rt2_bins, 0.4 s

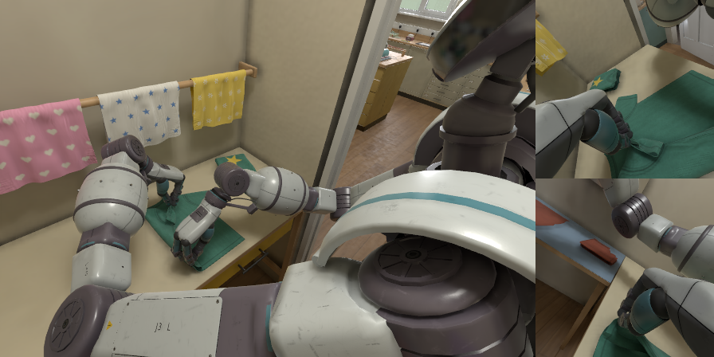R 517 165 869, 1 19 -98, 6 98 19, 0, tips 21 50 153, 29 62 154, 5 61 155. L 754 72 864, -1 5 -100, 0 100 5, 0, tips 20 -51 153, 31 -62 155, 6 -63 154. Base. Camera 116 413 1526, 46 -64 -61, -75 -65 12

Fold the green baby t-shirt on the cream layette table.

0 127 113 124 151 127 130 255 128 128 128 128 128 128 128 128 128 127 115 124 156 128 115 255 128 128 128 128 128 128 128 128 128 128 128 128
